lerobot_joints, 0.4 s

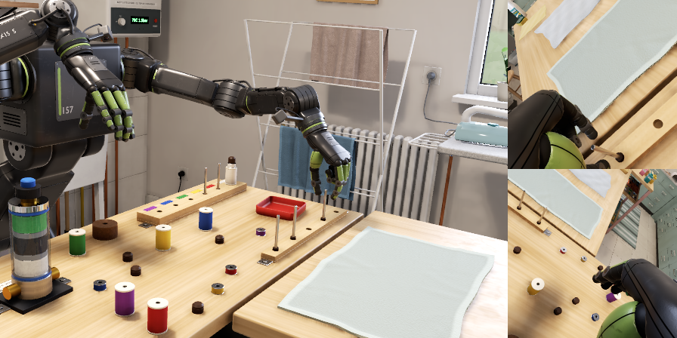R joints 94 62 -62 127 77 -98 61, 417 -232 241, 0 0 -100, 100 0 0, 96, tips 15 -12 123, 21 106 124, 4 106 125, -13 107 122, -28 104 102. L joints 77 21 -63 53 55 -65 19, 706 170 82, 0 0 -100, -99 16 0, 15, tips 15 -26 124, 15 -68 125, 7 -43 74, -9 -41 66, -22 -39 60. Torso joints 393. Base. Camera 1218 -1018 476, -49 83 -26, 85 53 6
{"right_j1.pos": 94.3, "right_j2.pos": 61.8, "right_j3.pos": -61.7, "right_j4.pos": 127.1, "right_j5.pos": 77.3, "right_j6.pos": -97.9, "right_j7.pos": 60.7, "right_grip.pos": 100, "right_thumb_x.pos": 14.9, "right_thumb_y.pos": -12.0, "right_thumb_z.pos": 123.1, "right_index_x.pos": 21.1, "right_index_y.pos": 105.6, "right_index_z.pos": 124.2, "right_middle_x.pos": 3.9, "right_middle_y.pos": 106.3, "right_middle_z.pos": 125.3, "right_ring_x.pos": -12.5, "right_ring_y.pos": 106.7, "right_ring_z.pos": 121.6, "right_little_x.pos": -28.1, "right_little_y.pos": 104.3, "right_little_z.pos": 102.2, "left_j1.pos": 77.3, "left_j2.pos": 21.2, "left_j3.pos": -62.6, "left_j4.pos": 53.3, "left_j5.pos": 54.9, "left_j6.pos": -65.1, "left_j7.pos": 19.4, "left_grip.pos": 15, "left_thumb_x.pos": 14.7, "left_thumb_y.pos": -25.7, "left_thumb_z.pos": 124.2, "left_index_x.pos": 15.0, "left_index_y.pos": -67.8, "left_index_z.pos": 125.2, "left_middle_x.pos": 6.6, "left_middle_y.pos": -43.3, "left_middle_z.pos": 73.8, "left_ring_x.pos": -9.4, "left_ring_y.pos": -40.5, "left_ring_z.pos": 66.4, "left_little_x.pos": -21.6, "left_little_y.pos": -39.3, "left_little_z.pos": 59.8, "t1.pos": 392.9, "forward.pos": 0.0, "left.pos": 0.0, "turn_left.pos": 0.0}

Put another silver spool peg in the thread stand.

{"right_j1.pos": 94.3, "right_j2.pos": 61.8, "right_j3.pos": -61.7, "right_j4.pos": 127.1, "right_j5.pos": 77.3, "right_j6.pos": -97.9, "right_j7.pos": 60.8, "right_grip.pos": 100, "right_thumb_x.pos": 14.9, "right_thumb_y.pos": -12.0, "right_thumb_z.pos": 123.1, "right_index_x.pos": 21.1, "right_index_y.pos": 105.6, "right_index_z.pos": 124.3, "right_middle_x.pos": 3.9, "right_middle_y.pos": 106.3, "right_middle_z.pos": 125.3, "right_ring_x.pos": -12.6, "right_ring_y.pos": 106.7, "right_ring_z.pos": 121.6, "right_little_x.pos": -28.2, "right_little_y.pos": 104.3, "right_little_z.pos": 102.2, "left_j1.pos": 77.3, "left_j2.pos": 21.4, "left_j3.pos": -62.6, "left_j4.pos": 53.4, "left_j5.pos": 54.9, "left_j6.pos": -65.0, "left_j7.pos": 19.3, "left_grip.pos": 11, "left_thumb_x.pos": 14.7, "left_thumb_y.pos": -29.7, "left_thumb_z.pos": 124.2, "left_index_x.pos": 15.0, "left_index_y.pos": -63.8, "left_index_z.pos": 125.2, "left_middle_x.pos": 5.7, "left_middle_y.pos": -43.4, "left_middle_z.pos": 73.6, "left_ring_x.pos": -9.5, "left_ring_y.pos": -40.7, "left_ring_z.pos": 66.4, "left_little_x.pos": -21.4, "left_little_y.pos": -39.1, "left_little_z.pos": 59.1, "t1.pos": 392.9, "forward.pos": 0.0, "left.pos": 0.0, "turn_left.pos": 0.0}
